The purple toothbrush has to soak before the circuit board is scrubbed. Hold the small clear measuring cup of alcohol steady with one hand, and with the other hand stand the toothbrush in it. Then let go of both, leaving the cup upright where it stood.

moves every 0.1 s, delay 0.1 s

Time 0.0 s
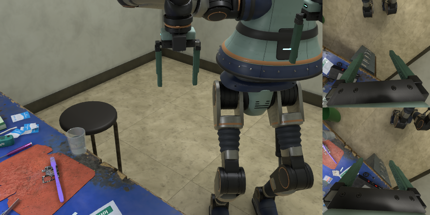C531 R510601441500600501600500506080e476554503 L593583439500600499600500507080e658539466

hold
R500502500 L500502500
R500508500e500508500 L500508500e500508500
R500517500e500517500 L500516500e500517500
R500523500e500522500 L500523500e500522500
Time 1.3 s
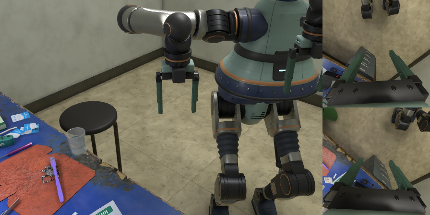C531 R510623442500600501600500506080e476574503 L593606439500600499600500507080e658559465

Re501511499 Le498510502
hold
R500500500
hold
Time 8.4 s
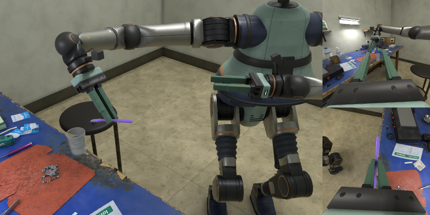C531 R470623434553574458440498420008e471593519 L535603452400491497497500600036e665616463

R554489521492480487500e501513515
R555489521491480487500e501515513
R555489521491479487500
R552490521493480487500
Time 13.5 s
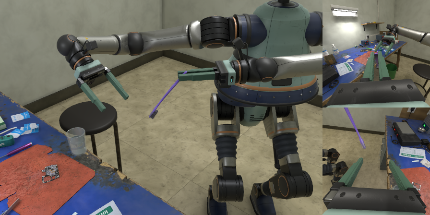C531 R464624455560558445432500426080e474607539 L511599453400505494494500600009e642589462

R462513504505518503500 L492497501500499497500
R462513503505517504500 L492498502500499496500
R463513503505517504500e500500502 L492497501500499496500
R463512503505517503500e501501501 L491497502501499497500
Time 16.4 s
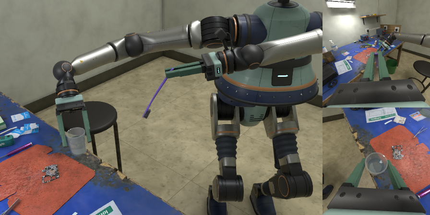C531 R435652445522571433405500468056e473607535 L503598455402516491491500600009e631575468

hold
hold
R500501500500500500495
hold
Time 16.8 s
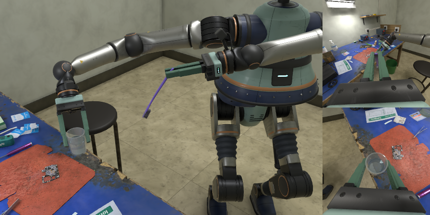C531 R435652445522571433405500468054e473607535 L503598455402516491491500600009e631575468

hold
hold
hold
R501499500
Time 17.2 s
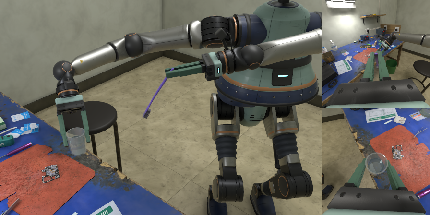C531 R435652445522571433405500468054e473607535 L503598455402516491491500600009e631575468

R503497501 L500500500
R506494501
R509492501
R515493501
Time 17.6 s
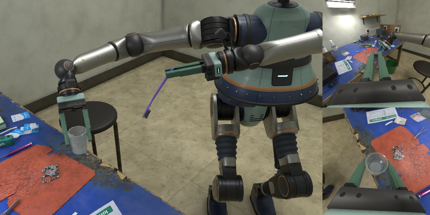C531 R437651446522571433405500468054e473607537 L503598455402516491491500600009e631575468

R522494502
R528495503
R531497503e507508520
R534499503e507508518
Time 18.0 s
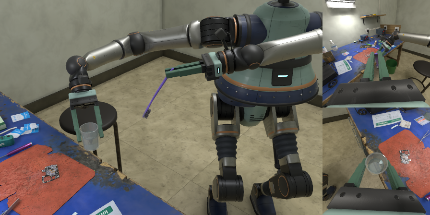C531 R447648447522571433405499468054e475609544 L503598455402516491491500600009e631575468

R535500503e507506517
R535500504e507504517
R535499503e506503514
R535499503e506502513
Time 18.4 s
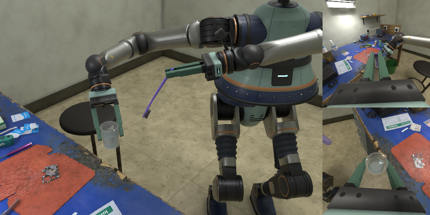C531 R463648448522571433405499468054e478611552 L503598455402516491491500600009e631575468

R535500504e506500513
R536500504e505498511
R534499503e504498508
R531499503e504500507
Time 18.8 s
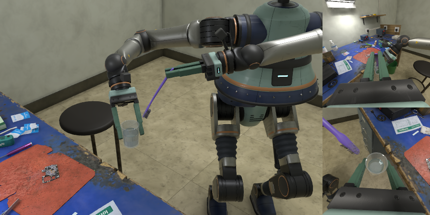C531 R476648449522570433405499468054e481611558 L503598455402516491491500600009e631575468

R526500503e503500505
R519500502e502500503
R512500501501500499500
R506500501
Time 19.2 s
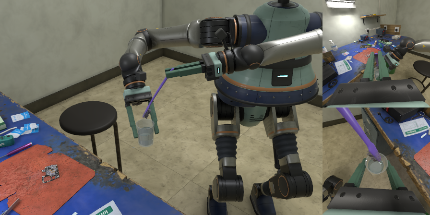C531 R488648450522570433405500468054e483611561 L503598455402516491491500600009e631575468

hold
hold
hold
L500505499
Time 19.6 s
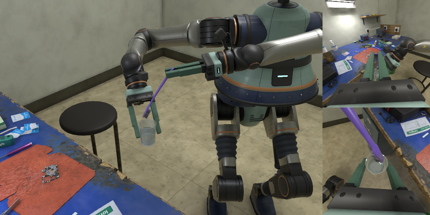C531 R489648450523571433405500468054e483611561 L503598455402516491491500600009e631575468

L499511498
L499520498
L499527498
L500530499e500531495
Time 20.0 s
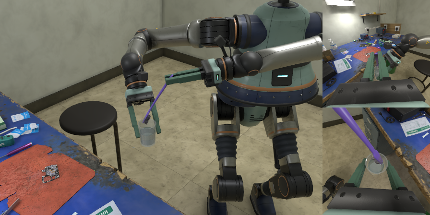C531 R489648450523571433405500468054e483611561 L502604454402516491491500600009e631579467

L500529500e502533496
L500524499
L500518500
L500512500
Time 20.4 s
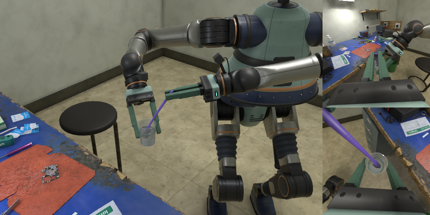C531 R489648450523571433405500468054e483611561 L502616454402515491491500600009e631592466

L500507500500500500530
hold
hold
hold
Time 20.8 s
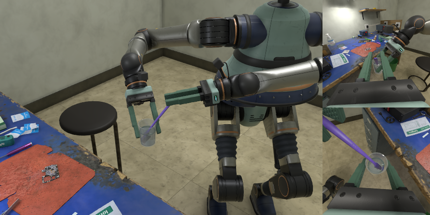C531 R489648450523571433405500468054e482611561 L502618454402515491491500600027e631596466

hold
hold
hold
hold
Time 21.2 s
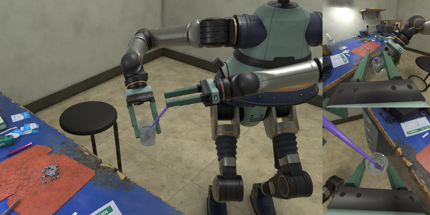C531 R489648450523571433405500468054e482611561 L502618454402515491491500600039e631595466

R498500500 L507499501
R496500499 L516496501
R494499499 L527492501
R491499499 L537488503
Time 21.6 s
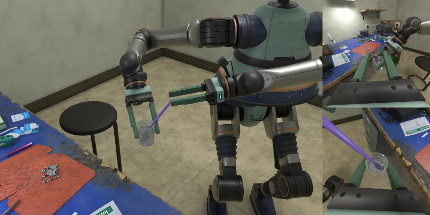C531 R488648450523571433405501468054e482611561 L507617454402515491491500600039e634594464

R486499499 L543485504
R481500498 L543484504
R476500497e498503495 L535487503
R472500497e497503492 L523491502
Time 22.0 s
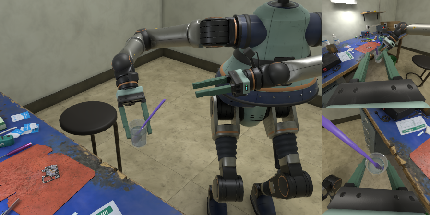C531 R482648450523571433405501468054e482611559 L523611456402515491491500600039e651584461

R468501497e496502491 L511495501
R466501497500500501500
R465500496
R465500497
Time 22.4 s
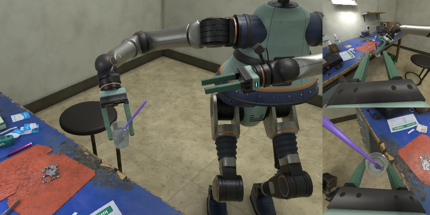C531 R467648448523571433405500468054e480612555 L529609456402515491491500600039e657581460

R465500497
R465501496e494500482
R466501496
R466500497
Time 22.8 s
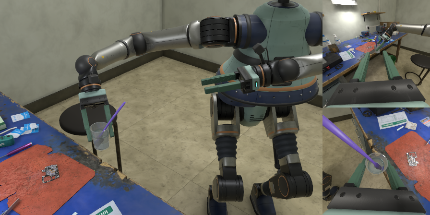C531 R451648447523571433405500468054e477610548 L529609456402515491491500600039e657581460

R470501497
R474503497
R480505498
R486505499
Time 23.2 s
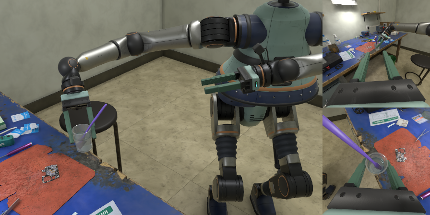C531 R440649446523571433405500468054e474607539 L529609456402515491491500600039e657581460

R491506499
R494505499
R496504500
R498503500499500500526
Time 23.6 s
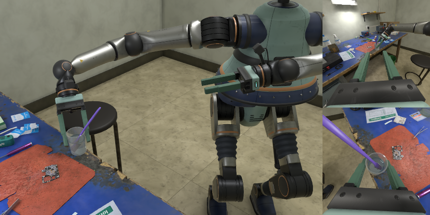C531 R435652445522571433405500468054e473606535 L529609456402515491491500600039e657581460

hold
hold
hold
hold
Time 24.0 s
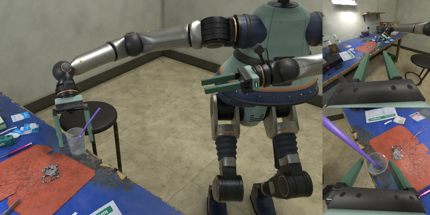C531 R435652445522570433405500468077e473606535 L529609456402515491491500600039e657581460

hold
hold
hold
R498494506
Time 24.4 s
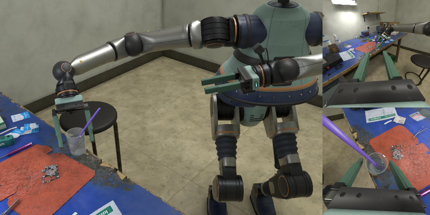C531 R435652445522570433405500468080e473606535 L529609456402515491491500600039e657582460

R496487513
R494477521
R491470527e502502511
R490463529
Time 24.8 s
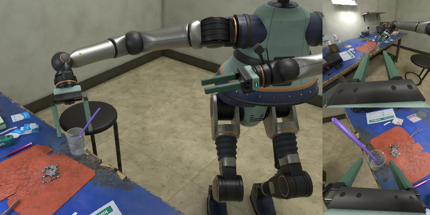C531 R433647450522570433405499468080e473606538 L529609456402515492491500600039e657582460

R491461527
R493467522
R495477515
R497488507
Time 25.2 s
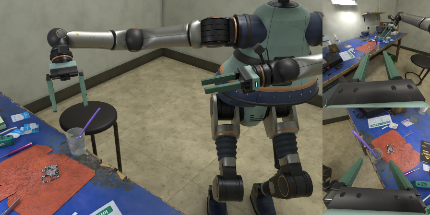C531 R429630463522570432405500468080e474604542 L529609456402515492491500600039e657582460

hold
hold
hold
hold
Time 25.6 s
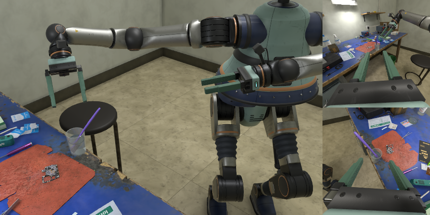C531 R429628464522571433405500468080e474603541 L529609456402515491491500600039e657582460

hold
hold
hold
hold
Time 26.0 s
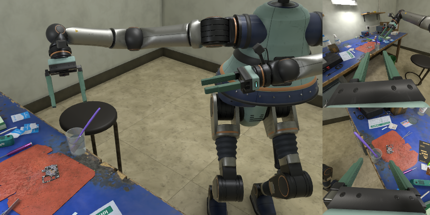C531 R429628464522570433405500468080e474603541 L529609456402515491491500600039e657582460

hold
hold
hold
hold
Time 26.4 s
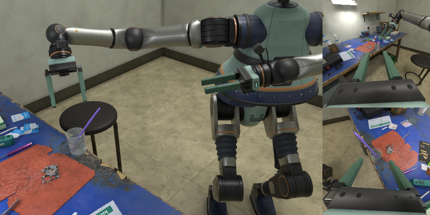C531 R429628464522570433405500468080e474603541 L529609456402515491491500600039e657581460

hold
hold
hold
hold
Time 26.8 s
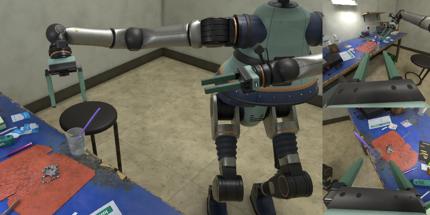C531 R429628464522570433405500468080e474603541 L529609456402515491491500600039e657582460

hold
hold
hold
hold
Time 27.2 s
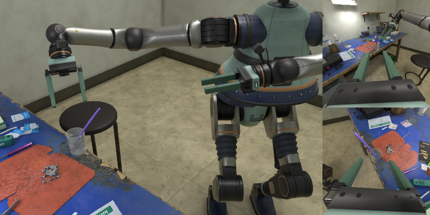C531 R429628464522570433405500468080e474603541 L529609456402515491491500600039e657582460

done
